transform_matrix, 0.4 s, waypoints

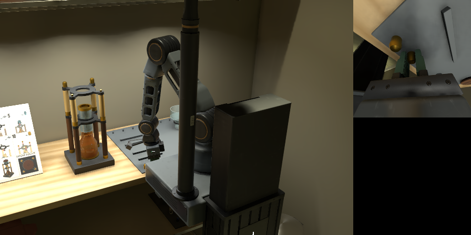R 329 72 21, -5 -13 -99, 91 -41 1, 17. Base. Camera -929 735 880, 78 -47 -41, -51 -86 2
matrix: 0.404 0.913 -0.050 0.329 0.904 -0.407 -0.135 0.072 -0.143 0.009 -0.990 0.021; gripper: 0.017
base: 0.000 0.000 0.000

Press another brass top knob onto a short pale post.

matrix: 0.447 0.893 -0.059 0.339 0.883 -0.451 -0.128 0.091 -0.141 0.006 -0.990 0.123; gripper: 0.000
